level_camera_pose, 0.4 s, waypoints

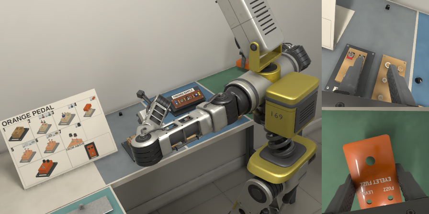R 375 926 1836, -11 98 13, 75 0 66, 59. L -180 820 1223, -41 68 61, 83 0 56, 39. Base. Camera 982, -7 53 84, 99 14 0
R594732709489598513575500566059 L455705556459568561583500556039 B500500500

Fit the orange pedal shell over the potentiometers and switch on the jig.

R582719694485598509550500587049
